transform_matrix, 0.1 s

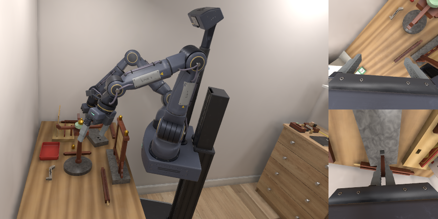R 571 -229 82, 23 -25 -94, 75 66 1, 9. L 375 353 325, 28 10 -96, -43 -88 -21, 110. Base. Camera 169 1124 817, -6 -92 -39, -98 -2 20
right matrix: -0.617 0.753 0.228 0.571 0.711 0.658 -0.250 -0.229 -0.338 0.008 -0.941 0.082; gripper: 0.009
left matrix: 0.857 -0.432 0.281 0.375 -0.473 -0.876 0.096 0.353 0.204 -0.215 -0.955 0.325; gripper: 0.110
base: 0.000 0.000 0.000

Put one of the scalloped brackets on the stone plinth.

right matrix: -0.618 0.753 0.226 0.571 0.711 0.658 -0.248 -0.229 -0.335 0.008 -0.942 0.079; gripper: 0.000
left matrix: 0.833 -0.457 0.311 0.385 -0.497 -0.866 0.059 0.344 0.243 -0.204 -0.948 0.333
